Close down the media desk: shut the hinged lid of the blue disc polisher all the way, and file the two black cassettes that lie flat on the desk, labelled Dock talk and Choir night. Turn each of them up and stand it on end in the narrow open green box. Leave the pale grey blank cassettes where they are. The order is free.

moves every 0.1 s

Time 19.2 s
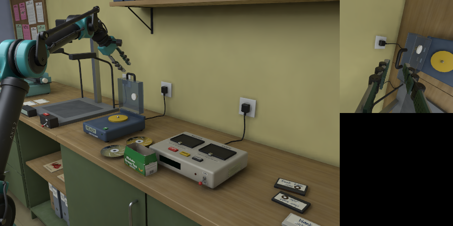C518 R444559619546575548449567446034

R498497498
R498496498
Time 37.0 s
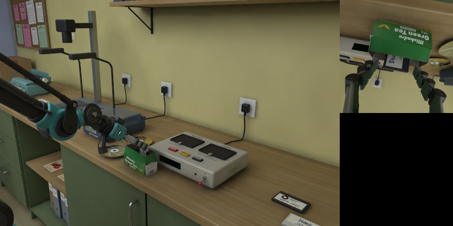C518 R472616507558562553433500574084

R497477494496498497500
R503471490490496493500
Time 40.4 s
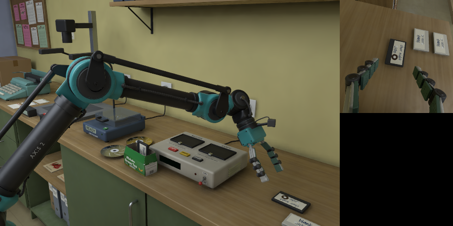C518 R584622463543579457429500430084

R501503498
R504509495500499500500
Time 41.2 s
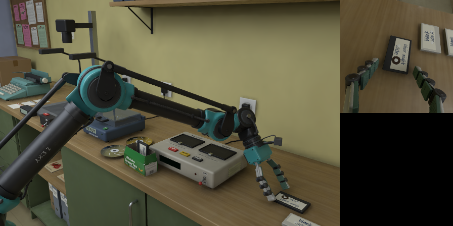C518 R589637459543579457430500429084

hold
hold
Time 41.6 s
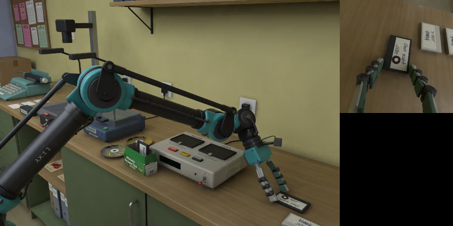C518 R589637459543579457430500429063

hold
R499498499
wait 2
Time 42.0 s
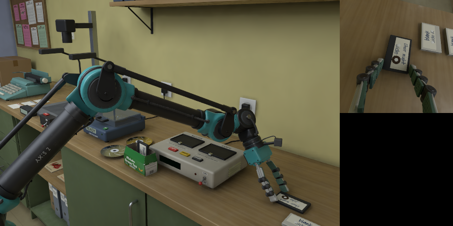C518 R589637459543579457430500429063

hold
R499494500500500499500
R499489500501501498500
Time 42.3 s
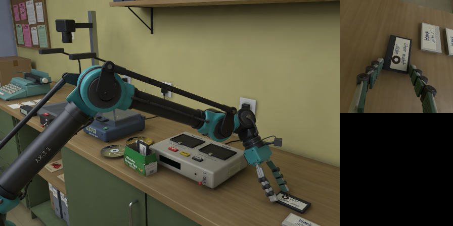C518 R589636459543579457430500429063

R497479500504503496500
R494469501507506493500
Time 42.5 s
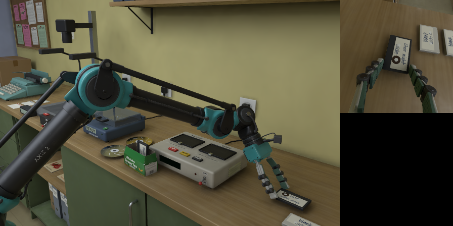C518 R589633459544579458428504431063

R487459504512508490500
R479454507515510487500
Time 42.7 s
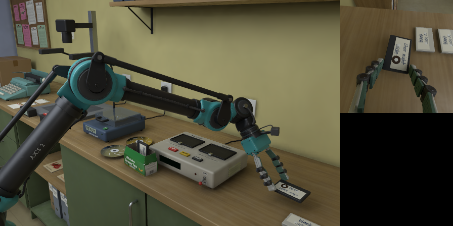C518 R587625460547579462425514436063

R468456511518512486500
R459461515519512487500
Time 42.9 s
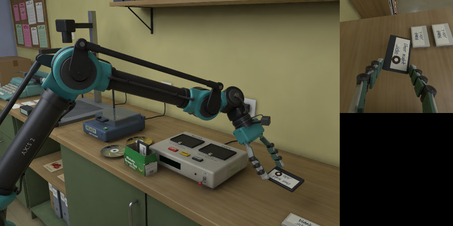C518 R580615462553579468421530446063

R452466517520512488500
R448472518521511489500
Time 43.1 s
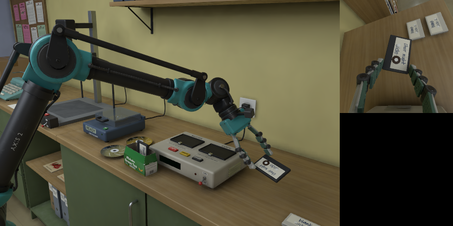C518 R570608466557578475421545459063

R446477520522511491500
R445479520522511492500
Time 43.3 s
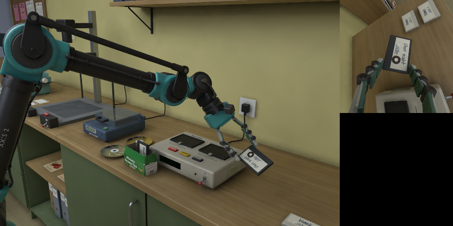C518 R559603471561577482422556474063

R444481520523510494500
R444482520524509495500
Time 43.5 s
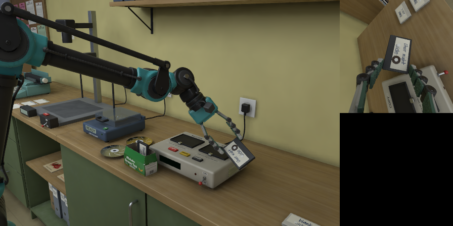C518 R547599475564576491423563490063

R444483520524510496500
R444484521524510497500
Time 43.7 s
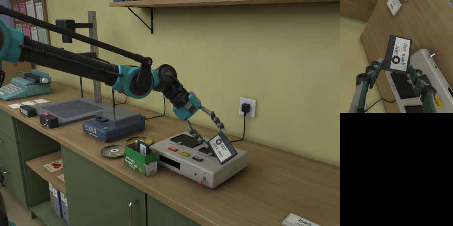C518 R535596479566575499426566508063

R444485521525508499500
R443485521526508500500
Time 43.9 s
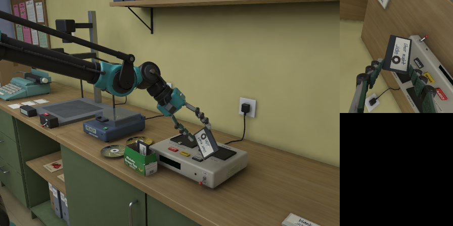C518 R522593484568573508428564525063

R443485521526508502500
R443485521526507503500
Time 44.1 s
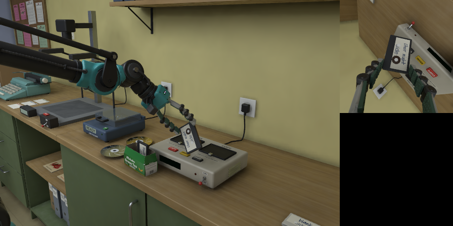C518 R510590488568571518429557541063

R443485521526506505500
R443486521526506506500
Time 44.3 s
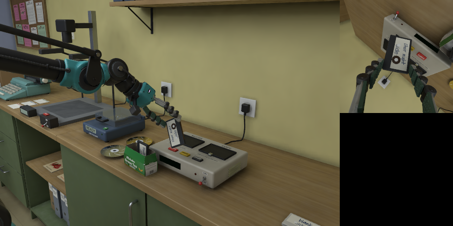C518 R498587493567569528430546555063

R444489522526505508500
R447493521525504509500
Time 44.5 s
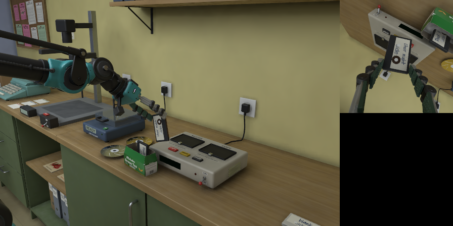C518 R485584497565566538431530566063

R455499518522504509500
R464504514517503509500
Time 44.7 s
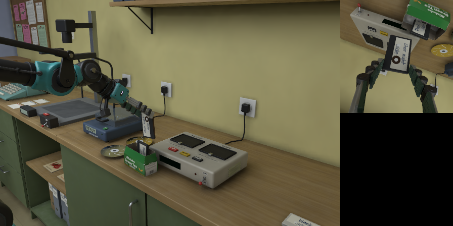C518 R475584501562563547432514572063

R477507509512501507500
R488508505507501504500
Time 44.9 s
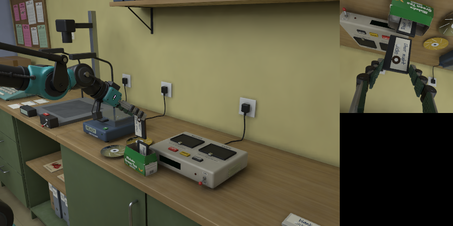C518 R470586503560561552432503574063

R496504502503500502500
R499501501
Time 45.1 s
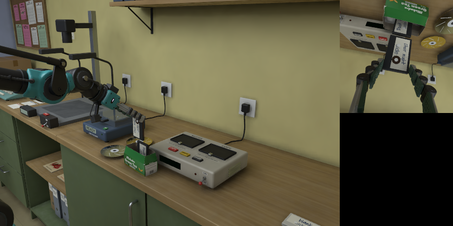C518 R469587504559561553433500574063

hold
hold
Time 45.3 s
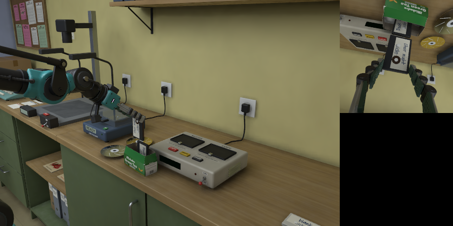C518 R469588504558561553432500574063

hold
hold
R500499501
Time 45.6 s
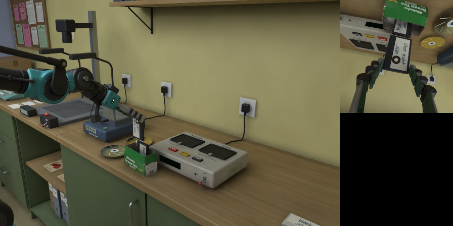C518 R469588504558561553432500574063

hold
hold
hold
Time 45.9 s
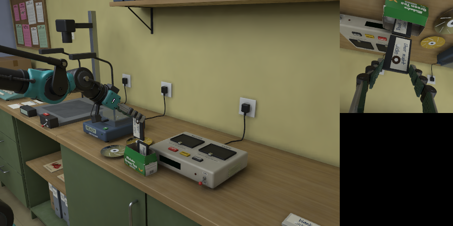C518 R469588504558561553432500574063

R500503500
R500509500
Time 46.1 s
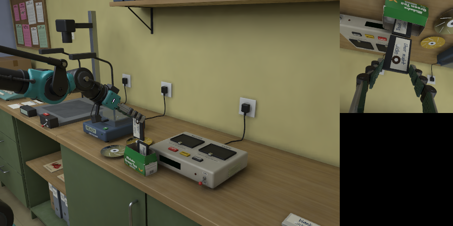C518 R469588504558561553432500574063

R500516500
R499523499
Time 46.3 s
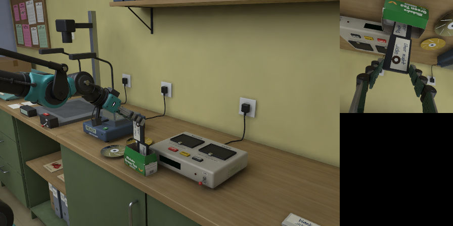C518 R469592504559561554432500574063

R499528499500501500500
R499530500
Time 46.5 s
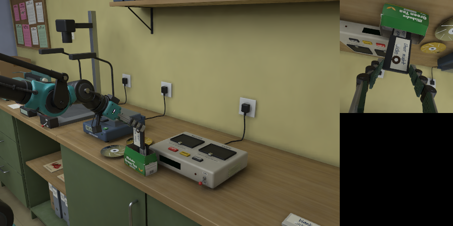C518 R469598504559560553433500574063

R499530500
R499530500
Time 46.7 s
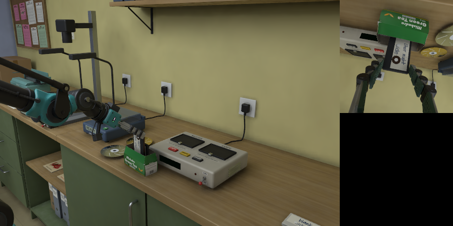C518 R469605504559560553433500574063

R499528500
R500524500
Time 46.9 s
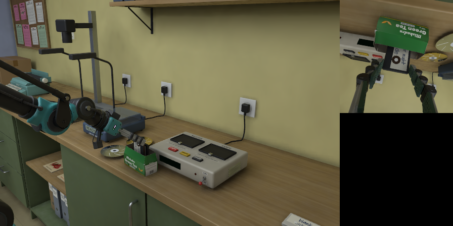C518 R469612504559560553433500574063

R500517500
R499511500
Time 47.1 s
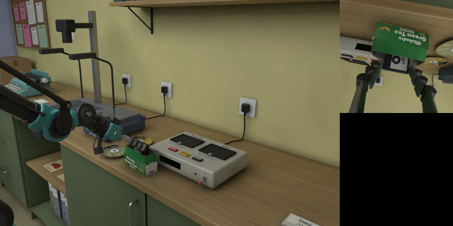C518 R469616504559561553433500574063

R499506499
R499503499
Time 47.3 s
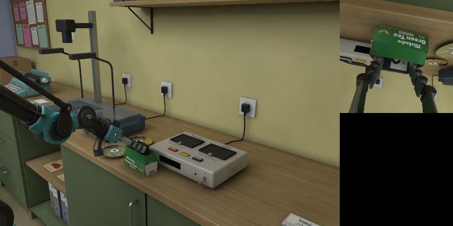C518 R469618504559561553433500574063

hold
hold
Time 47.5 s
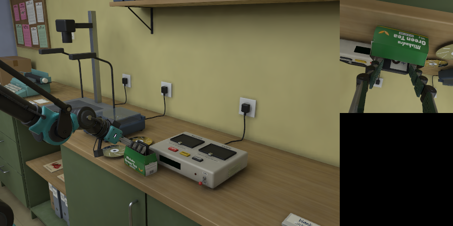C518 R469618504559561553433500574063

hold
R500499500500500500521
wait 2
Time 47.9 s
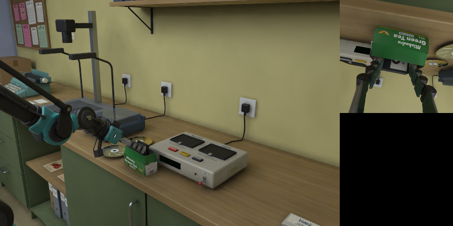C518 R469618504559561553433500574063

hold
hold
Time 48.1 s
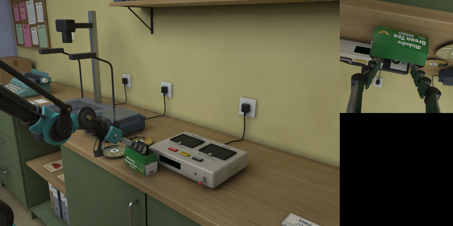C518 R469618504559561553433500574079

R499499500
hold
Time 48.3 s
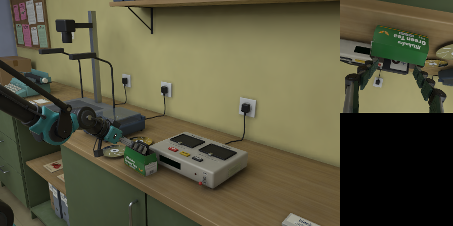C518 R469618504559561553433500574084

hold
R499497500
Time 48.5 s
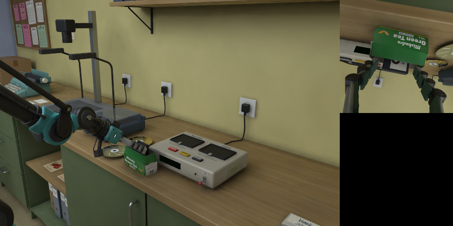C518 R469618504559561553433500574084

R498494499
R496488497
